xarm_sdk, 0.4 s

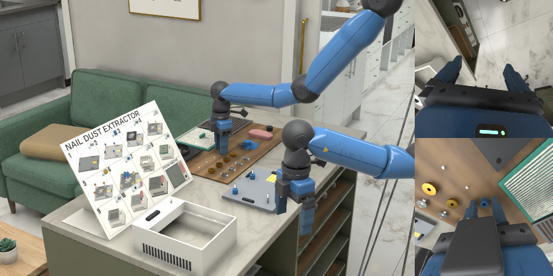R 368 -648 31, 0 0 -100, -7 -100 0, 34. L 532 31 153, 0 0 -100, 0 100 0, 94. Base. Camera 1209 930 864, -41 -82 -40, -89 45 -2
right.set_servo_cartesian([368.2, -648.0, 30.8, -179.9, 0.3, -3.8])
right.set_gripper_position(311)
left.set_servo_cartesian([531.7, 31.0, 153.4, 180.0, 0.0, -180.0])
left.set_gripper_position(850)
base.move(0.0, 0.0, 0.0)

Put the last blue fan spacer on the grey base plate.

right.set_servo_cartesian([368.4, -648.2, 31.3, -179.9, 0.3, -3.8])
right.set_gripper_position(76)
left.set_servo_cartesian([531.5, 31.2, 153.4, 180.0, 0.0, -180.0])
base.move(-0.1, 0.1, 0.0)
